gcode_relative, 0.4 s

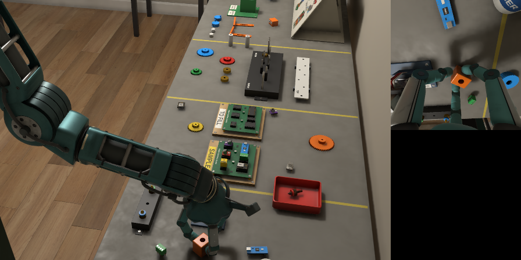R 472 75 23, 0 0 -100, -53 -85 0, 24, tips 0 -16 149, 19 11 151, -20 11 151. Base. Camera 616 -597 839, -19 77 -61, 97 24 0

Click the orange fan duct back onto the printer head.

G91 G1 X-0.5 Y-0.2 Z-0.7 A0.0 B0.0 C0.0 S22.8
M100 (thumb) 0.0 11.5 -9.0
M100 (index) -16.6 -9.3 -20.6
M100 (middle) 16.9 -9.3 -21.0
